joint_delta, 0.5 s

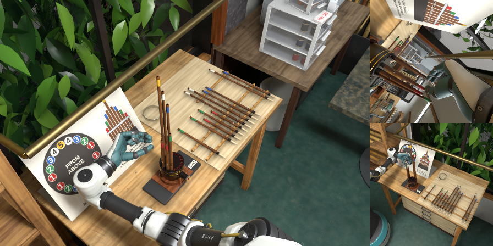R joints 36 11 54 -82 -100 2, 433 -485 245, -80 -60 2, 60 -80 0, 14, tips 15 32 124, 23 61 125, 7 61 126, -10 40 66, -22 39 59. Torso joints 360. Base. Camera 67 92 1136, 25 -60 -76, -92 -39 0

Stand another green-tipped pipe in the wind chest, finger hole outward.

R440504787610627328499t500500500i500500500m500500500r500500500l500500500 B500500500
